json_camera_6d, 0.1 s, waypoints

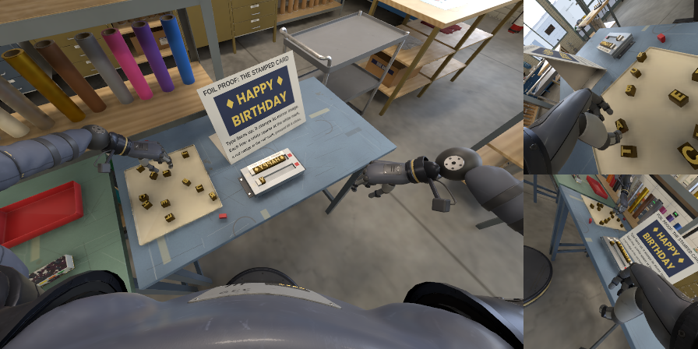R 311 53 605, -5 51 86, -93 -34 15, 21, tips 15 22 125, 15 72 126, 7 43 74, -10 40 66, -21 39 59. L -372 -25 746, 5 51 86, -96 28 -11, 21, tips 15 -22 125, 15 -72 125, 6 -44 74, -10 -40 66, -22 -39 60. Base. Camera 676, 0 -52 -85
{"right": {"position": [0.311, 0.053, 0.605], "rotation": [-0.374, 0.786, -0.492, -0.926, -0.345, 0.153], "gripper": 0.021, "thumb": [0.015, 0.022, 0.125], "index": [0.015, 0.072, 0.126], "middle": [0.007, 0.043, 0.074], "ring": [-0.010, 0.040, 0.066], "little": [-0.021, 0.039, 0.059]}, "left": {"position": [-0.372, -0.025, 0.746], "rotation": [0.292, 0.816, -0.499, -0.955, 0.276, -0.109], "gripper": 0.021, "thumb": [0.015, -0.022, 0.125], "index": [0.015, -0.072, 0.125], "middle": [0.006, -0.044, 0.074], "ring": [-0.010, -0.040, 0.066], "little": [-0.022, -0.039, 0.060]}, "base": [0.000, 0.000, 0.000]}

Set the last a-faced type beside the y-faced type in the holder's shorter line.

{"right": {"position": [0.310, 0.052, 0.605], "rotation": [-0.382, 0.784, -0.489, -0.923, -0.353, 0.156], "gripper": 0.021, "thumb": [0.015, 0.022, 0.125], "index": [0.015, 0.072, 0.125], "middle": [0.007, 0.044, 0.074], "ring": [-0.010, 0.040, 0.065], "little": [-0.021, 0.040, 0.059]}, "left": {"position": [-0.373, -0.010, 0.767], "rotation": [0.295, 0.814, -0.500, -0.954, 0.277, -0.113], "gripper": 0.022, "thumb": [0.015, -0.021, 0.125], "index": [0.015, -0.071, 0.125], "middle": [0.006, -0.044, 0.074], "ring": [-0.010, -0.041, 0.066], "little": [-0.021, -0.039, 0.059]}, "base": [0.000, 0.000, 0.000]}
